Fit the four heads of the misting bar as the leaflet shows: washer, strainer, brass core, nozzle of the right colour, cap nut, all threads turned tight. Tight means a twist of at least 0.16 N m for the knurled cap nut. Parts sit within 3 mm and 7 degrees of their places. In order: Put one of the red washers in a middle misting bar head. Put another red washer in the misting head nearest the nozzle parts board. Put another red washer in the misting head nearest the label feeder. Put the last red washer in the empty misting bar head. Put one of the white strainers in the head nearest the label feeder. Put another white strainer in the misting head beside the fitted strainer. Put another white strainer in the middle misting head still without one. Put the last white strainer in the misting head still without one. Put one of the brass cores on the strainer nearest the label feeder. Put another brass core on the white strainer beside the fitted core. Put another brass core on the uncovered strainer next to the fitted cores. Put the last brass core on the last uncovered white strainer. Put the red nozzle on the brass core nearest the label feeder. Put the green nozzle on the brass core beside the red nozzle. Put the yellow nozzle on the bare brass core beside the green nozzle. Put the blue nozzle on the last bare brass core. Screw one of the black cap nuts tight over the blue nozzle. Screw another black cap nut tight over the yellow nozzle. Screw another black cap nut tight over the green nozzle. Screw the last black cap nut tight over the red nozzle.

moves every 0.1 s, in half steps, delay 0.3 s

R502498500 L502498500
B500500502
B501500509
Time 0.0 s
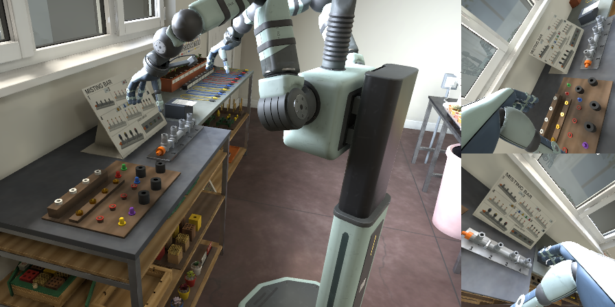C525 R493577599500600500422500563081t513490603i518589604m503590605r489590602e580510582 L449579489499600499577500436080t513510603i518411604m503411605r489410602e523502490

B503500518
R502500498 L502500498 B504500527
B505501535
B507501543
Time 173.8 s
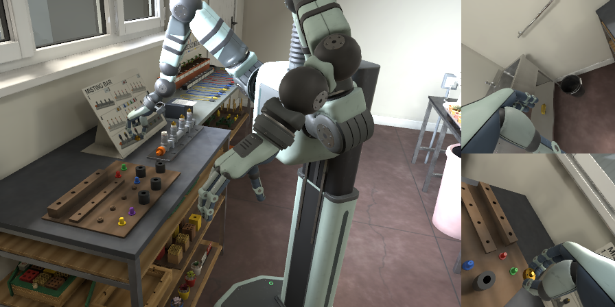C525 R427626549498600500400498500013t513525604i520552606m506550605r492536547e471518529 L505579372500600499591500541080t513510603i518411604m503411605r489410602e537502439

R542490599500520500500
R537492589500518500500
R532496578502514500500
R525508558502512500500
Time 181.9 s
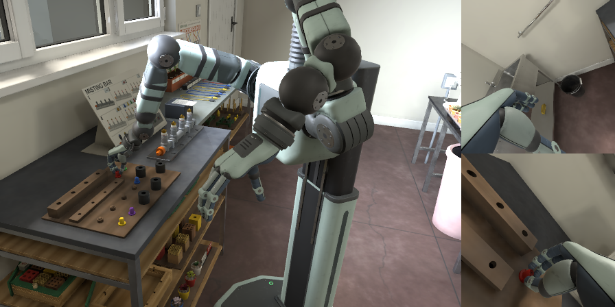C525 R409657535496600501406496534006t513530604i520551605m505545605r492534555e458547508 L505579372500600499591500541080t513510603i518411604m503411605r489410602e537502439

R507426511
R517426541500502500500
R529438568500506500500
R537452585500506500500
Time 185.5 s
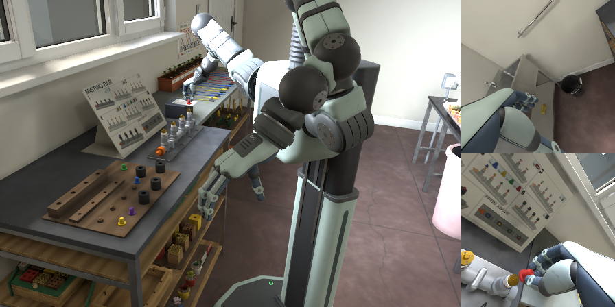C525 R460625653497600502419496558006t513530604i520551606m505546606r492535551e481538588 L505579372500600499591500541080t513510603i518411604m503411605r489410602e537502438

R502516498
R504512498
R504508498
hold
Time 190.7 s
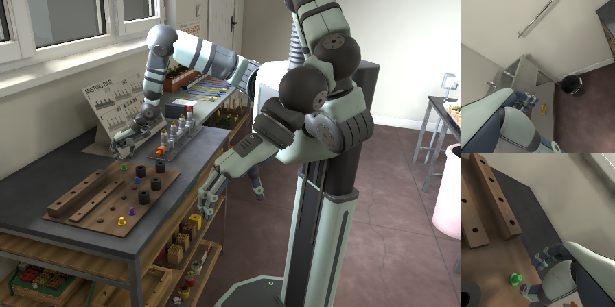C525 R411649549496600500400496494032t512517605i520561606m505562605r492534555e455542526 L505579372500600499591500541080t513510603i518411604m503411605r489410602e537502439

R500510500t500503500i500496500m500498500
R500522500t500506500i500493500m500495500
R502528500
R502528500t500505500i500493500m500495500
R500520500t500505500i500493500m500495500
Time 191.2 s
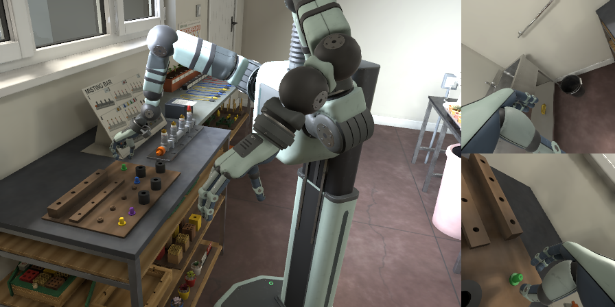C525 R411650549496600500400496494031t512517605i520560606m505561605r492534555e454544526 L505579372500600499591500541080t513510603i518411604m503411605r489410602e537502439

R502512500t500504500i500493500m500495500
Rt500505500i500493499m500495500
Rt500505500i499493499m500495500
R502500500t500500499i499498499m500495500
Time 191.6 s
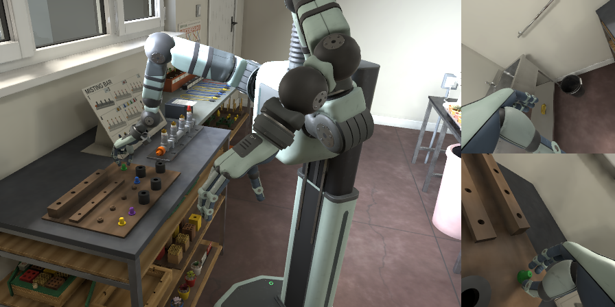C525 R410656549496600500400496494017t513524605i520552606m505555605r492534555e453548527 L505579372500600499591500541080t513510603i518411604m503411605r489410602e537502439

Rm500495500
Rt501500499m500495499
Rm500495500
Rt501503499i500498499m500499499
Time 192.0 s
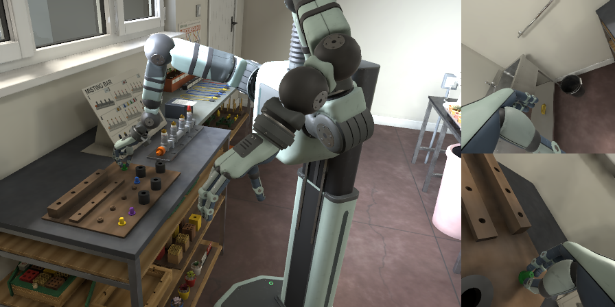C525 R410657548495600500400495495009t512527605i520547606m505549605r492534555e452549527 L505579372500600499591500541080t513510603i518411604m503411605r489410602e537502439

Rt501505499r500500498
R502496500i500497499m500500499
R502486500r500500498
R502472500t500504500r500500498
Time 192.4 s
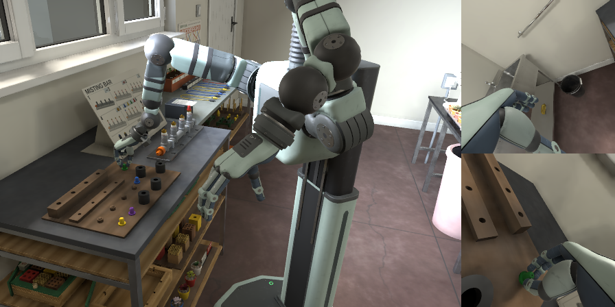C525 R410657549496600500400496495008t512525604i520547605m505545605r492534555e452549527 L505579372500600499591500541080t513510603i518411604m503411605r489410602e537502439

R504450502
R506432506500502500500
R516426525500506500500e524444500
R528430548500510500500
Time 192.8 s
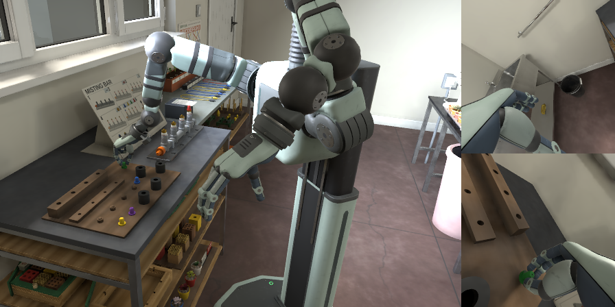C525 R410654549496600500400496494007t512527604i521547605m505545605r492534553e453547527 L505579372500600499591500541080t513510603i518411604m503411605r489410602e537502439

R537440567500512500500
R542452579500516500500
R545460583500516500500
R545462581500516500500
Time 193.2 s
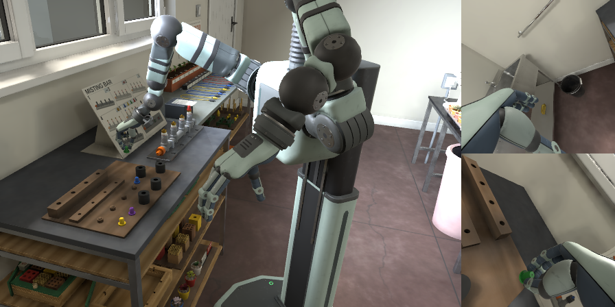C525 R414639554495600500400495499007t512527605i521547605m505545605r492534552e458535528 L505579372500600499591500541080t513510603i518411604m503411605r489410602e537502439

R545466581500518500500
R547468583500518500500
R549472584500516500500
R549478586500518500500
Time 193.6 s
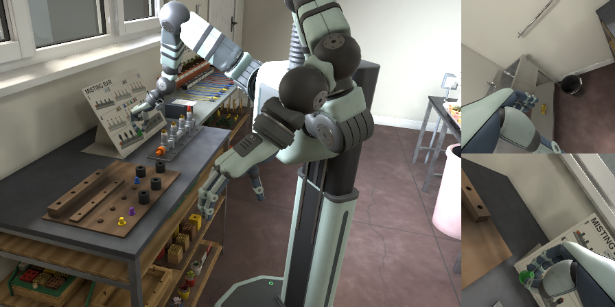C525 R423630572495600501401495511007t512527605i521547605m505545605r492534552e463527539 L505579372500600499591500541080t513510603i518411604m503411605r489410602e537502438

R547482587500518500500
R547482587500518500500
R549484586500518500500
R549488584502518500500
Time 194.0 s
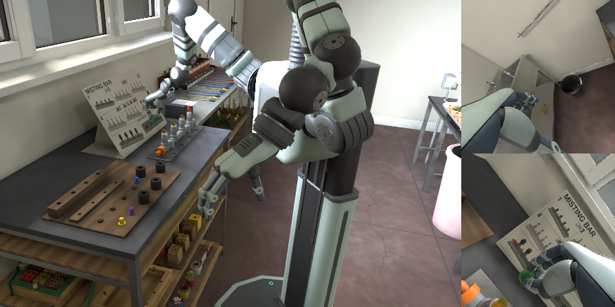C525 R433624591495600501403495524007t512527605i521547605m505545605r492534552e467523551 L505579372500600499591500541080t513510603i518411604m503411605r489410602e537502438

R549488584502518500500
R547488583500516500500
R542490573500516500500
R535496561502514500500
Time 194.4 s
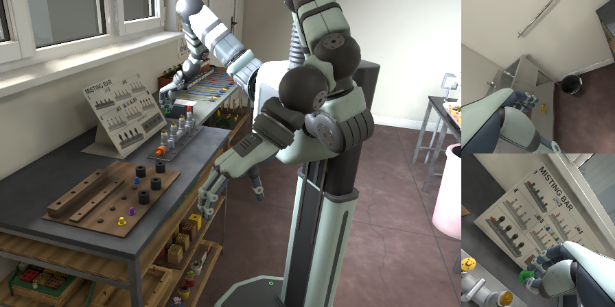C525 R443621610496600502407495538007t512527605i521547605m505545605r492534552e472523563 L505579372500600499591500541080t513510603i518411604m503411605r489410602e537502438

R528508544502510500500
R518520529500506500500t502504499r500501499
R509522515
R504518504
